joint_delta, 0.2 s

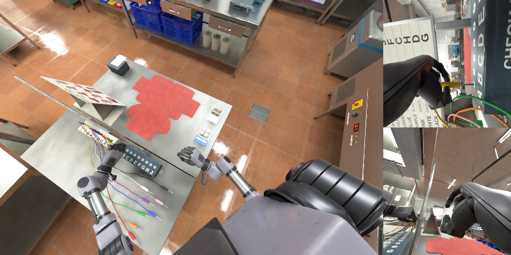R joints -33 -3 106 137 -45 -118, 333 -34 175, 73 63 -28, 44 -10 89, 8, tips 15 30 108, 22 63 109, 5 43 74, -11 40 66, -27 38 60. L joints 13 18 73 102 -53 -147, 600 226 118, 88 -23 -41, 7 93 -36, 1, tips 13 -34 108, 22 -55 110, 5 -45 63, -12 -43 55, -28 -40 51. Torso joints 577. Base. Head -34 69. Camera 206 -32 861, 30 -20 -93, -57 -82 0

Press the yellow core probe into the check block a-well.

R500500500500500500501t500500500i500500500m500500500r500501500l500501499 L502499491503498492499t504489495i499511494m500500500r500500500l500501501 B500500500
